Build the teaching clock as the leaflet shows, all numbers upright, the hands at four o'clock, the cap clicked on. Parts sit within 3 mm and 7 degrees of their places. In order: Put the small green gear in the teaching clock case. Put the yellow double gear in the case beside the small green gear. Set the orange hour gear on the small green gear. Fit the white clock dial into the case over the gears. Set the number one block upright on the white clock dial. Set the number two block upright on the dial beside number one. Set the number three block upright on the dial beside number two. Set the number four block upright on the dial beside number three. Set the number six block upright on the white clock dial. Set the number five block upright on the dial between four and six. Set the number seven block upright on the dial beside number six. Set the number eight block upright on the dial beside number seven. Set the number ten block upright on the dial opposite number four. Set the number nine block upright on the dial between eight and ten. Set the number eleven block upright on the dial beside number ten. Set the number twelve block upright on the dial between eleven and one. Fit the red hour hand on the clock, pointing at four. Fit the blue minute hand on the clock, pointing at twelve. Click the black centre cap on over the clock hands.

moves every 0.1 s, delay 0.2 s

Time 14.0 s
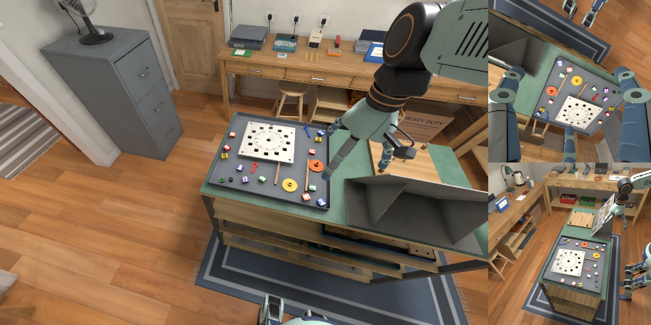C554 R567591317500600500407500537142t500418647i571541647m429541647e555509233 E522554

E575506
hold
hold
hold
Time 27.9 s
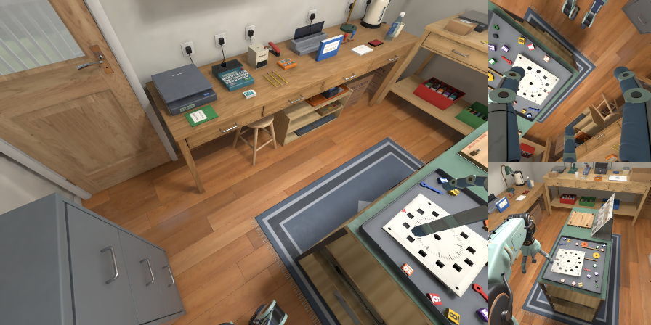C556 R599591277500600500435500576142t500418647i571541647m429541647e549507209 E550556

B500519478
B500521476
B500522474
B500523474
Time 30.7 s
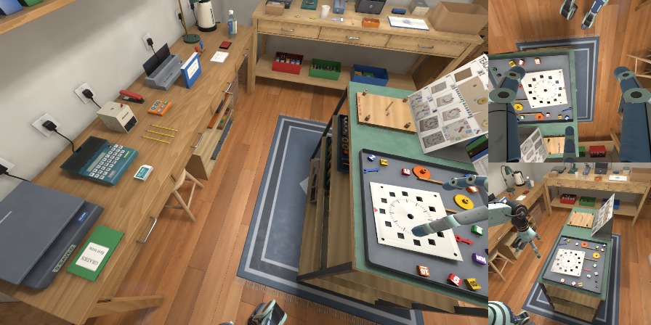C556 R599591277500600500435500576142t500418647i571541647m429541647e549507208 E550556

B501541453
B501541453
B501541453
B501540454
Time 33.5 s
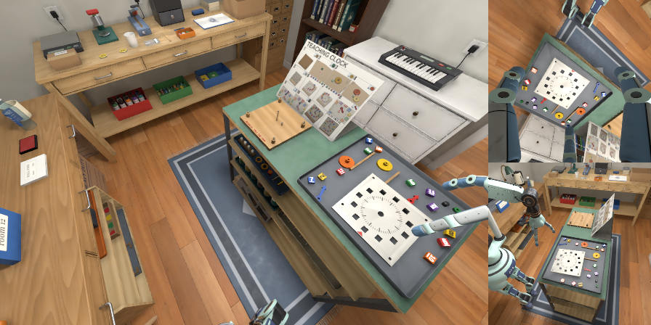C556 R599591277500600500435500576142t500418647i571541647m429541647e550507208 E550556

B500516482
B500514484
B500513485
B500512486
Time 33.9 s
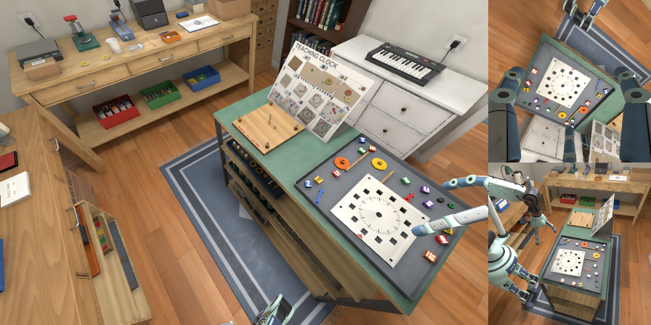C556 R599591277500600500435500576142t500418647i571541647m429541647e549507208 E550556

B500510488
B500508491
B500507493
B500505494
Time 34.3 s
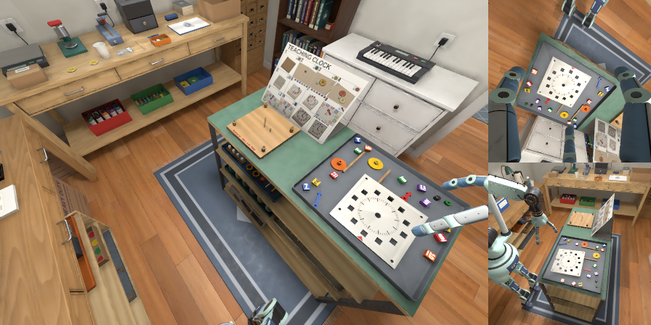C556 R599591277500600500435500576142t500418647i571541647m429541647e550507208 E550556

B500503496
hold
hold
hold
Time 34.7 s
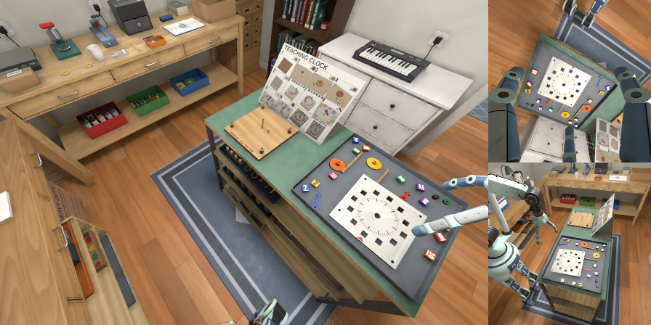C556 R599591277500600500435500576142t500418647i571541647m429541647e550507208 E550556

E492499
E469496
E437493
E404489
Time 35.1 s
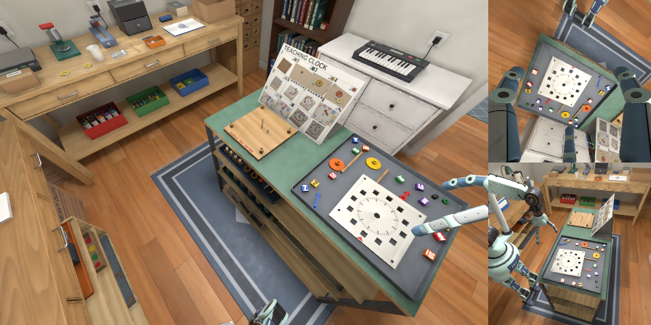C556 R599591278500600500435500576142t500418647i571541647m429541647e549507209 E550556

E380486
E370484
E376485
E398488
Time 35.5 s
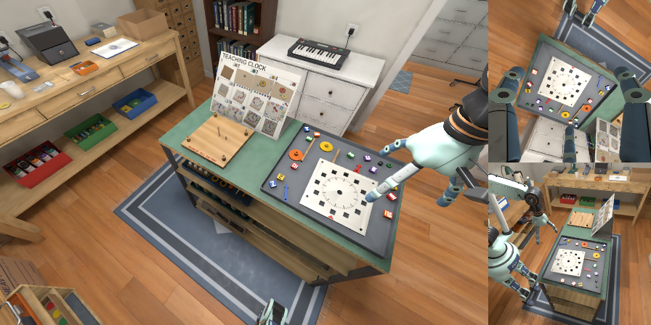C554 R578592308500600500413500549142t500418647i571541647m429541647e555508226 E530554

E433492
hold
hold
hold
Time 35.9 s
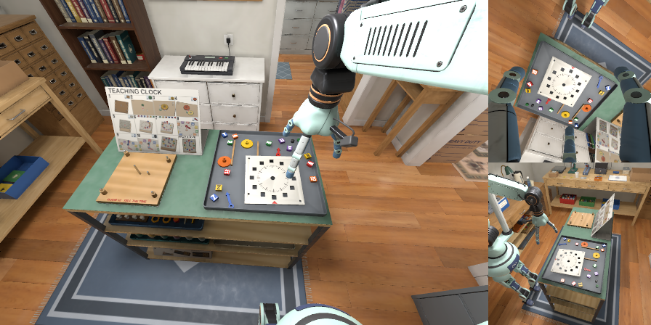C551 R534593334500600500400500504142t500418647i571541647m429541647e551509251 E503550

hold
hold
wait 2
B506498500
B518492501
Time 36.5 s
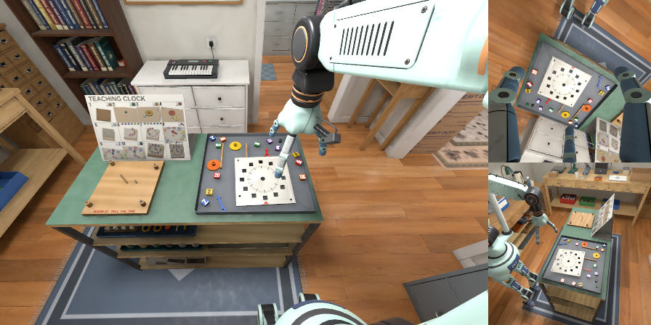C550 R529593336500600500400500499142t500418647i571541647m429541647e550509253 E500550

B529487502
B532485502
B523490501
hold
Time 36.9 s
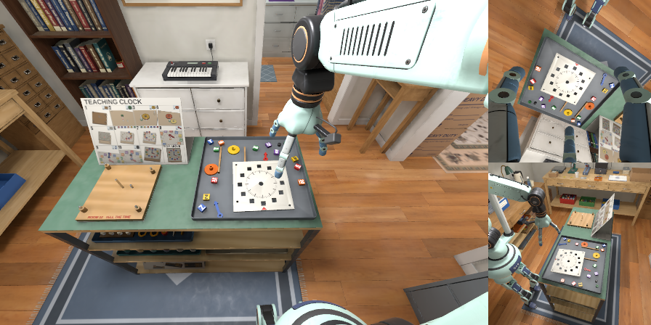C550 R529593336500600500400500499142t500418647i571541647m429541647e549509252 E500550

hold
hold
hold
hold
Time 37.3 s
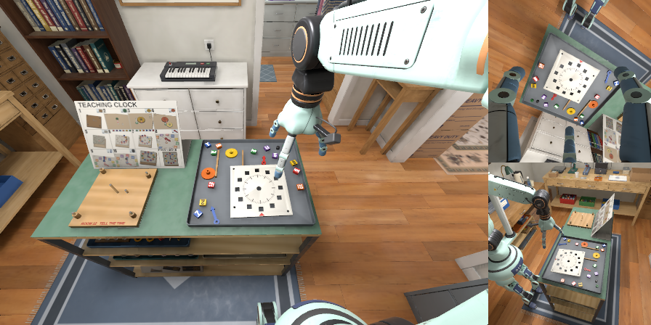C550 R530593336500600500400500499142t500418647i571541647m429541647e551509255 E500550

hold
hold
hold
hold
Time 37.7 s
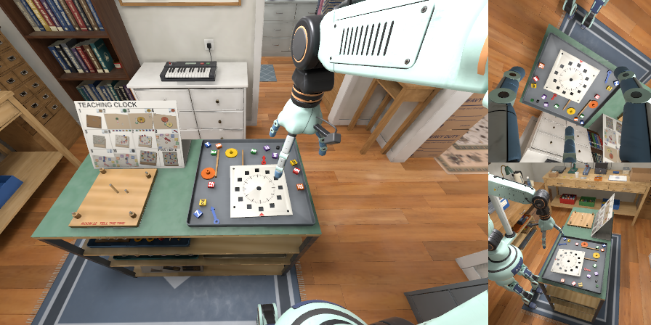C550 R529593336500600500400500499142t500418647i571541647m429541647e550509253 E500550

hold
R501505506500499500500t500509500i492495500m508495500
R503510513501498500500t500512500i490494500m510494500
R505514520501497500500t500511500i490495500m510495500
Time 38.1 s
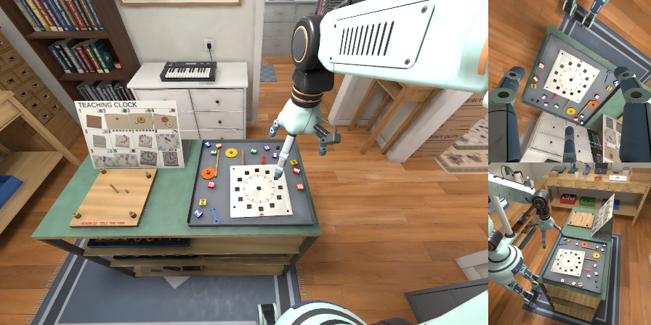C550 R529593336500600500400500499142t500418647i571541647m429541647e550509253 E500550

R506517524501496500500t500508499i491495499m509495499
R506520526502496500500t500506500i491495500m509495500
R507520526502496500500t500505500i491494500m509494500
R507519526502496499500t500506500i490494500m510494500
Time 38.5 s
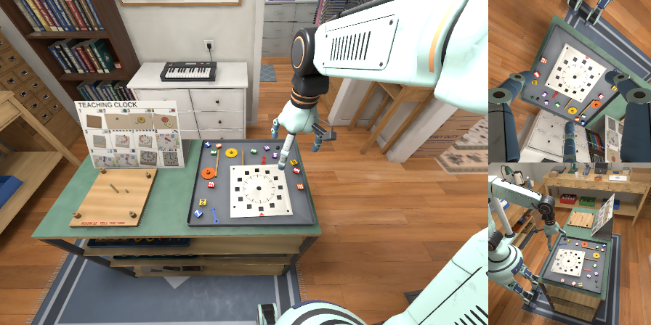C550 R532600345499600501400500494117t500433647i557533647m443533647e549511261 E500550

R507519527502496499500t500507500i490494500m510494500
R506519526502496500500t500508500i490495500m510495500
R506519526503496500500t500508500i490494500m510494500
R506518526503496500500t500508500i490494500m510494500
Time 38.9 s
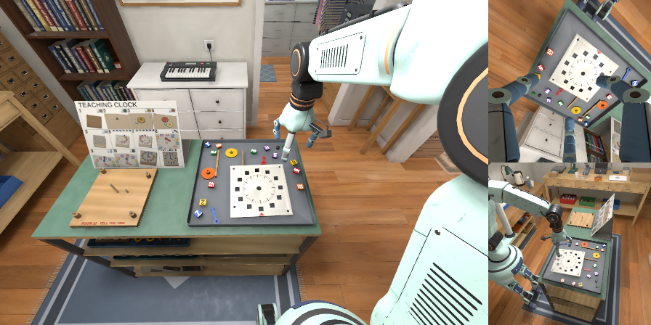C550 R535608357500600503401500488094t500440647i546526647m454526647e548515272 E500550

R507519526502496500500t500508500i490494500m510494500
R507519526502496499500t500509500i489494500m511494500
R506519526502496499500t500511500i489494500m511494500
R506519526502496500500t500512500i489494500m511494500
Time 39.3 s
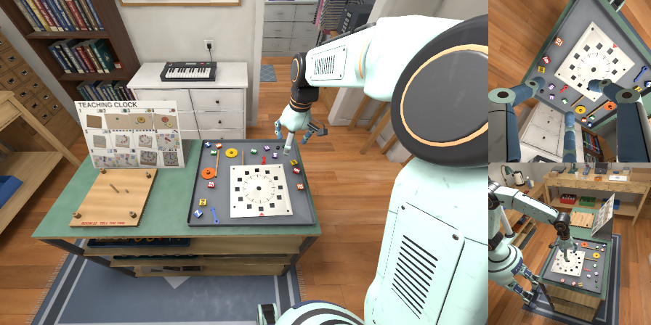C550 R537617368500600506402501482070t500450647i534520647m466520647e547521283 E500550

R506518525502496500500t500512500i489494500m511494500
R507519526503496499500t500512500i495497500m505497500
R507519526503496499500t500513500i495497500m505497500
R506519525502496500500t500512500
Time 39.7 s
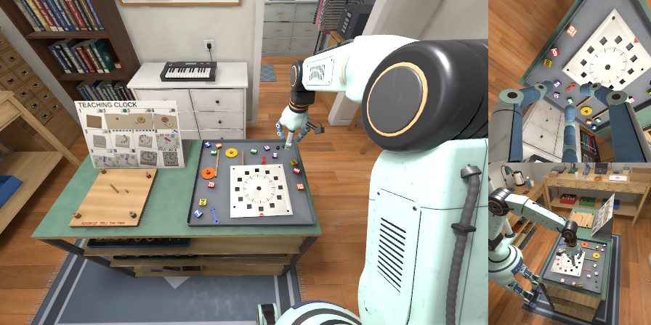C550 R540625380500600508403502476041t500465647i522513647m478513647e547528293 E500550

R506519525502496500500t500505498i490494496m510494496
R507519526502496499500t500504500i499499500m501499500
R506518526502496499500
R506519526502496500500
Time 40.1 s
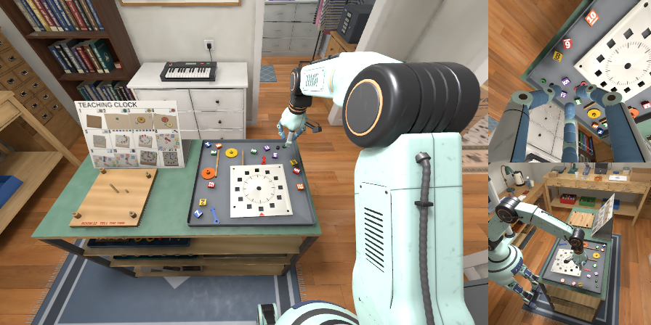C550 R543633391500599510405503470024t500476646i515509646m485509646e548536303 E500550

R506519526502496500500
R507519526503496499500i501501500m499501500
R507519525503496499500
R506518525502496499500
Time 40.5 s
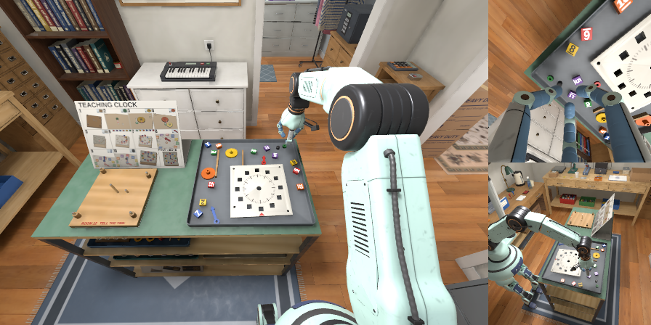C550 R546642403500599513407504464026t500478647i518510647m482510647e549548312 E500550

R506518526502496499500
R507520526502496499500
R506520524502497500500
R505523521502497500500
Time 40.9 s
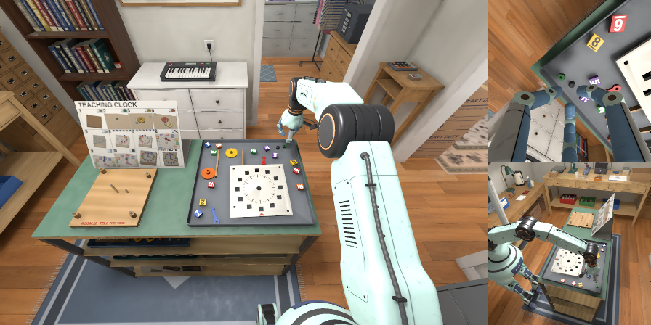C550 R548650414500599515409507458027t500478647i518511647m482511647e550561320 E500550

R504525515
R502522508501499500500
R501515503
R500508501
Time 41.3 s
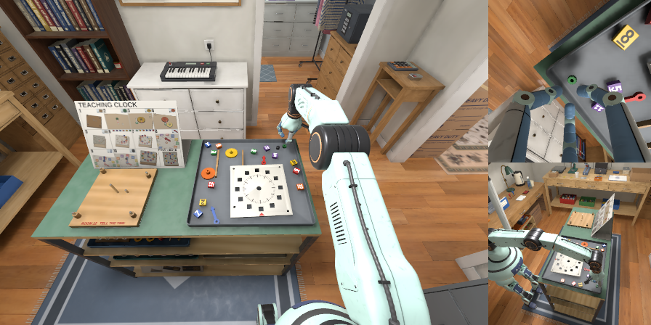C550 R550660422500599516411507455027t500478647i518511647m482511647e551578326 E500550

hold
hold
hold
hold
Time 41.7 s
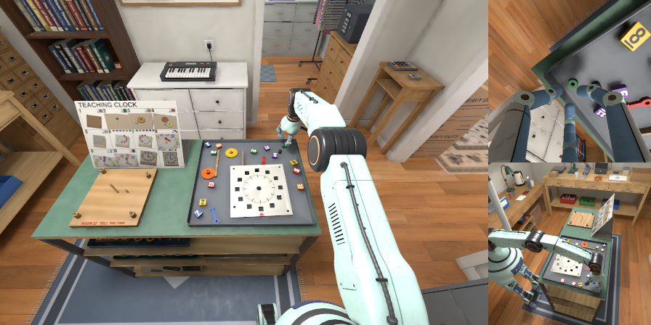C550 R550663422500599517411508455027t500478647i518511647m482511647e551582327 E500550

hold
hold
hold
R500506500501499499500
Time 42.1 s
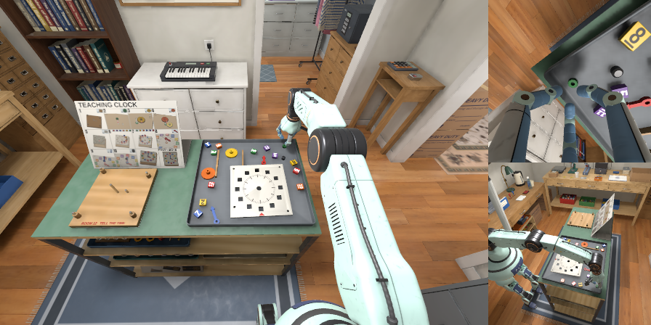C550 R550663422500599517411508455027t500478647i518511647m482511647e551581327 E500550

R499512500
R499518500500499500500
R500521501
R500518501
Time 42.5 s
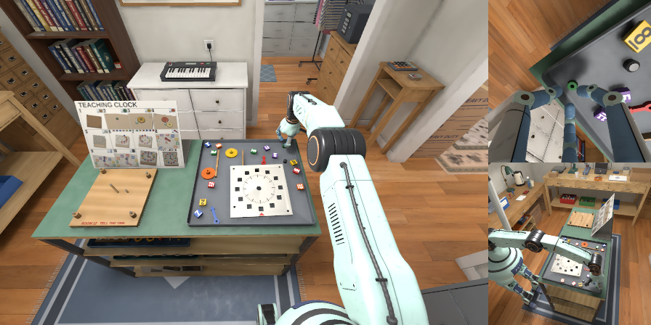C550 R550666422500598518412509454027t500478647i518511647m482511647e551582327 E500550

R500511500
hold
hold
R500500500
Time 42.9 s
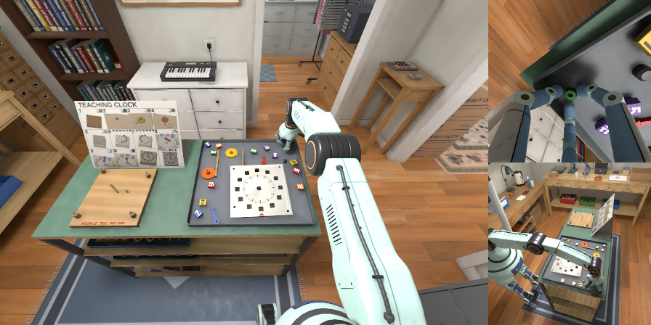C550 R550673422500598517412508453027t500478647i518511647m482511647e551586328 E500550

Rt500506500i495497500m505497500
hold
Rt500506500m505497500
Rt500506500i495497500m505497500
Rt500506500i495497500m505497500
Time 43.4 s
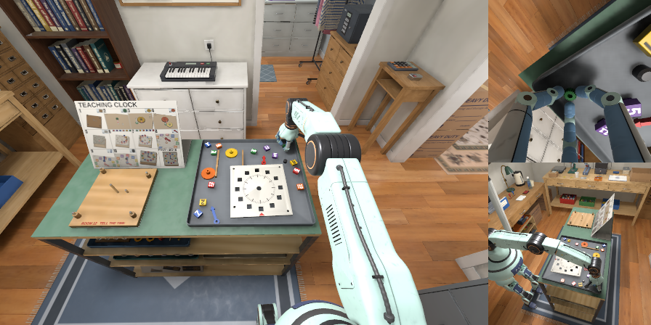C550 R550673422500598518412508453020t500483647i516509647m484509647e551586328 E500550

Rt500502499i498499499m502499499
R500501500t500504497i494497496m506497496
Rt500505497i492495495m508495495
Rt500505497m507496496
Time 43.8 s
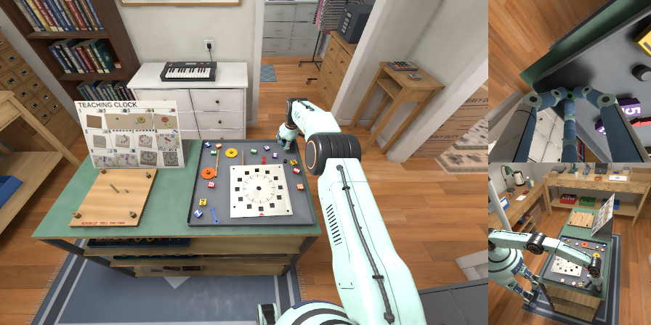C550 R550673422500598518412508453013t500486648i513508648m487508648e551586328 E500550

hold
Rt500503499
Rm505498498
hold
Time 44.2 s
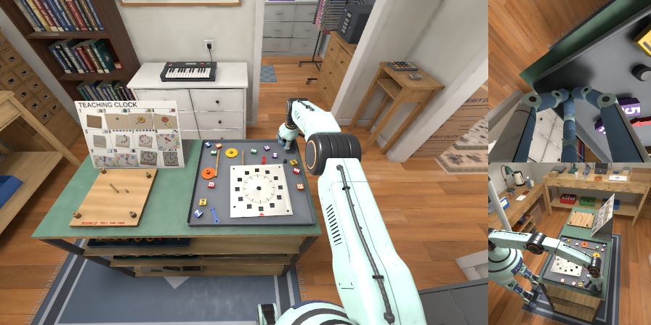C550 R550673422500598518412508453007t500490645i512506646m490505645e551586328 E500550

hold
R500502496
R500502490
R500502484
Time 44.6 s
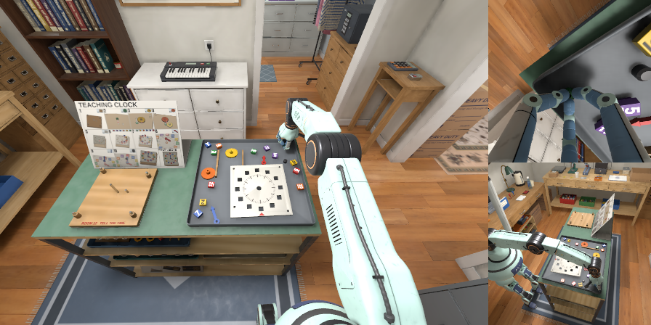C550 R550673422500598518412508453007t500491645i512506646m490505645e551586328 E500550

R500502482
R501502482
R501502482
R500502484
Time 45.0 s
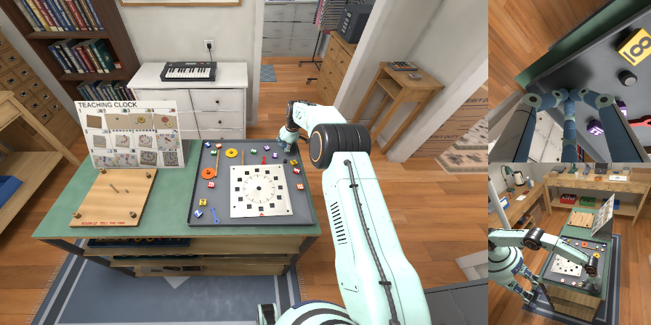C550 R550673417500598518412509454004t500489645i507503644m490506646e551576326 E500550

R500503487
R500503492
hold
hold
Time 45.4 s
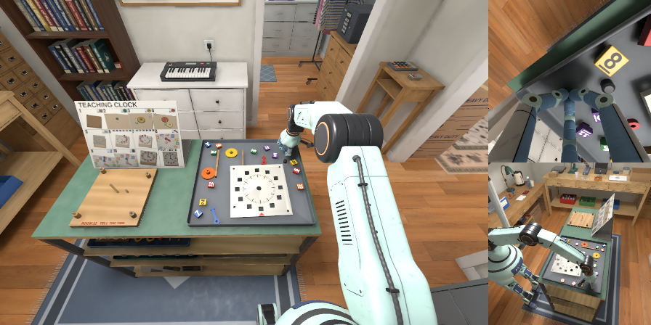C550 R550672411500598518412509454004t500489646i507503644m490506646e551568323 E500550

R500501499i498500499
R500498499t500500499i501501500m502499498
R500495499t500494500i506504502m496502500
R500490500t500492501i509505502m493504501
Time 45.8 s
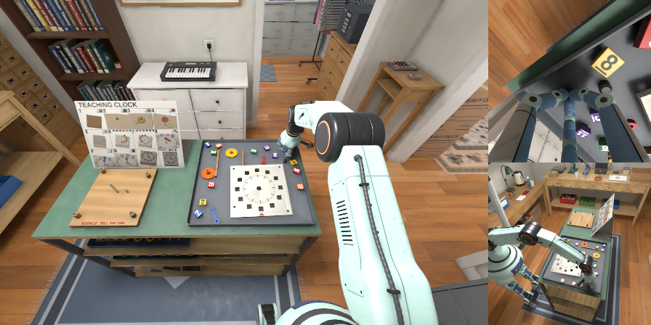C550 R550672410500598518412509454004t500489646i507504644m490506646e551568323 E500550

R500481500498500500500t500490501i510506502m491505502
R500475500495500500500t500494501
R500482502490500500500
R500494502486500500500
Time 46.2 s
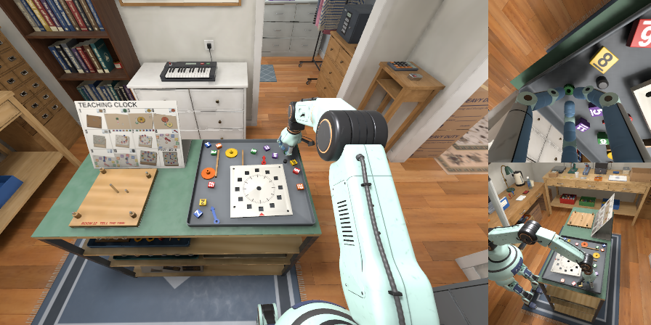C550 R550668410500599517412508453019t500482646i515508646m485509646e551566322 E500550

R500505501489500500500
R500508500
R500506500
hold
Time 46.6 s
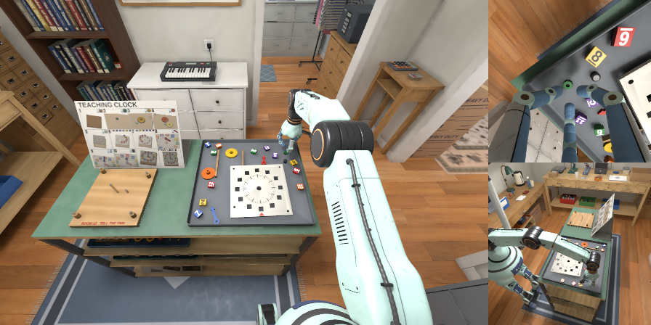C550 R550663410500600502412501453026t500479647i519510646m482510647e551577326 E500550

R500501500
hold
hold
R501504502500502500500
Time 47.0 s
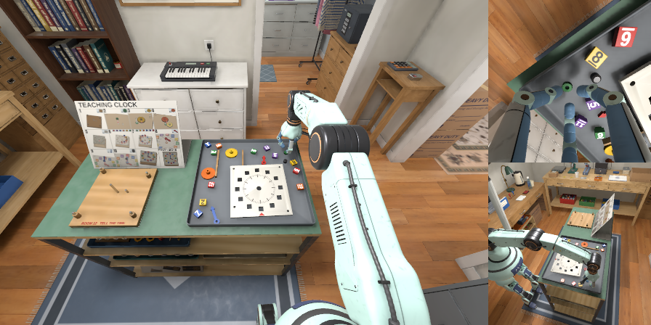C550 R550665410500600500412500453027t500479647i519510646m482510647e551578326 E500550

R501509504
R501516504500502500500
R500520502500501500500
R500517501
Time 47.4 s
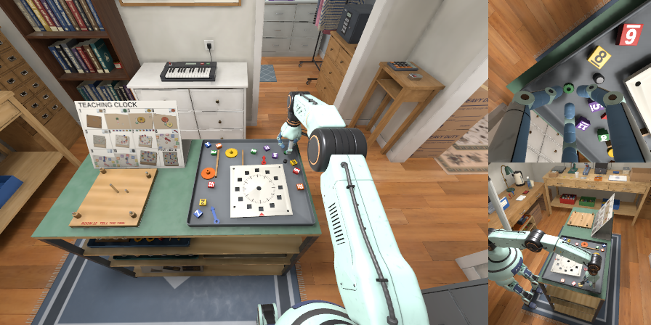C550 R550668411500600500411500454027t500479647i519510646m482510647e551581327 E500550

R500510501
R500505500
hold
hold
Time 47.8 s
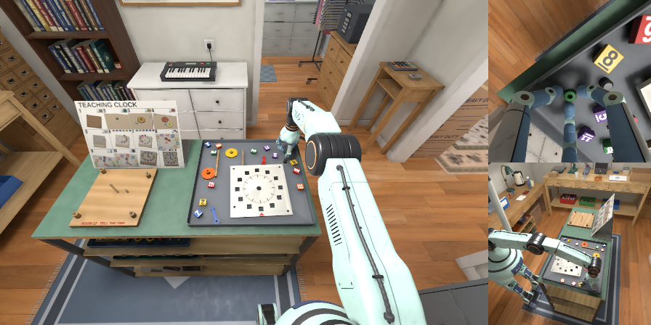C550 R551674412500600500411500455027t500479647i519510646m482510647e551586328 E500550

Rt500505500i496498500m504498500
hold
Rt500505500i496498500m505498500
Rt500505500i496498500m505498500
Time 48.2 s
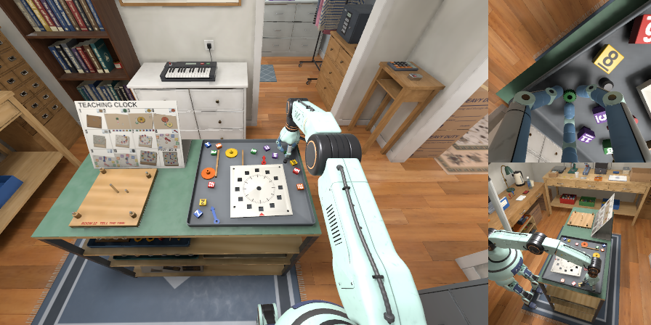C550 R550674412500600500411500455026t500480647i518510646m482510647e551586328 E500550

Rt500505500i496498500m506497499
Rt500505500i496498500m506497499
Rt500500499i500499500m504498499
Rt500503498i496497497m506497497
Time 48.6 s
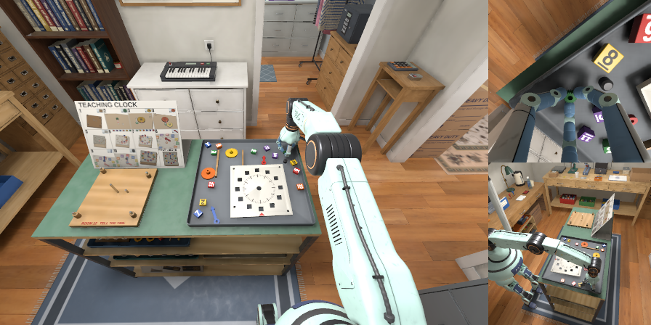C550 R550674412500600501411500455016t500486647i513508647m484509648e551586328 E500550

Rt500506496i492495495m509495495
Rt500506497i493496496
hold
hold
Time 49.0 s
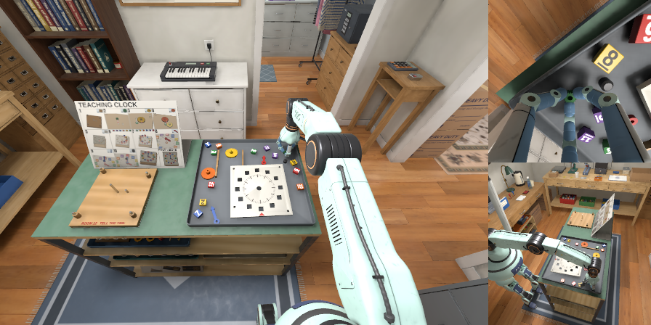C550 R550674412500600501411500455014t500487646i513507646m485508647e551586328 E500550

R500492500m507496497
R500480500
R500462500
R498449498
